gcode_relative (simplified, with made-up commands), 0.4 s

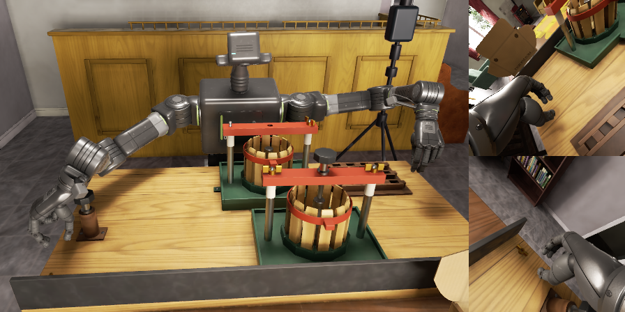R 629 -483 93, 0 0 -100, 26 -97 0, 30, tips 15 24 124, 24 69 125, 7 70 126, -10 40 66, -22 39 60. L 419 506 140, 0 0 -100, -96 26 0, 19, tips 15 -29 125, 24 -64 126, 7 -64 126, -10 -40 66, -21 -39 60. Base. Camera 1340 -110 674, -88 7 -46, 7 100 0

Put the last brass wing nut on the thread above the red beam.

T1 G91 G1 X6.4 Y-2.7 Z0.6 A0.0 B0.0 C-1.5 S29.6
T2 G91 G1 X0.4 Y0.2 Z0.0
